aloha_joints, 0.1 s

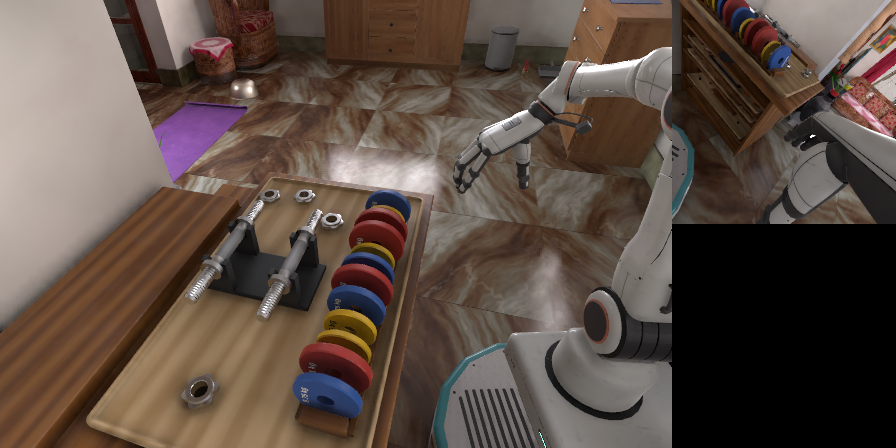R joints 96 8 104 11 91 -135, 142 -459 -1, 0 0 -100, 100 0 0, 136, tips 21 -16 175, 30 148 177, 6 149 178, -18 150 173, -40 147 146. Torso joints 221. Base. Camera 543 379 596, 2 -76 -65, -100 1 -4
[1.677, 0.137, 1.815, 0.193, 1.588, -2.357, 1.00, 0.021, -0.016, 0.175, 0.030, 0.148, 0.177, 0.006, 0.149, 0.178, -0.018, 0.150, 0.173, -0.040, 0.147, 0.146, 0.221, 0.000, 0.000, 0.000]

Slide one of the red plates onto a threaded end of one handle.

[1.677, 0.133, 1.800, 0.182, 1.608, -2.354, 1.00, 0.021, -0.011, 0.176, 0.030, 0.143, 0.178, 0.006, 0.143, 0.178, -0.018, 0.145, 0.173, -0.040, 0.143, 0.148, 0.221, 0.000, 0.000, 0.000]
